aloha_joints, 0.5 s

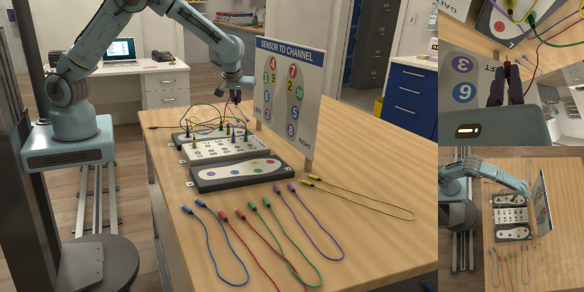R joints 35 39 23 92 -6 52 -90, 615 -142 154, 21 28 -94, -80 61 0, 11. Torso joints 515. Base. Camera 205 -1211 480, 28 87 -41, 95 -31 0
[0.617, 0.676, 0.393, 1.606, -0.111, 0.914, -1.566, 0.15, 0.515, 0.000, 0.000, 0.000]

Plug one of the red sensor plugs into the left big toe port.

[0.773, 0.848, 0.544, 1.666, 0.094, 0.645, -1.665, 0.01, 0.515, 0.000, 0.000, 0.000]
